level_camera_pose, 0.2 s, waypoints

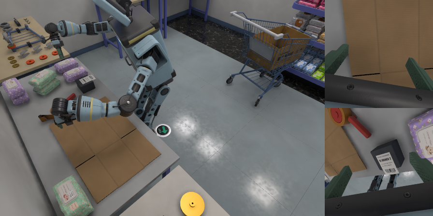R -778 830 1320, 20 88 -43, -37 47 80, 110. L -510 858 693, -14 94 31, 91 0 42, 110. Base. Camera 1098, -1 73 68, 100 1 0
R305707580520588457463547580110 L372714423486594531591500542110 B500500500

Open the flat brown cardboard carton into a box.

R306707580519588457462547580110 L372714423485594532591500542110 B490535527
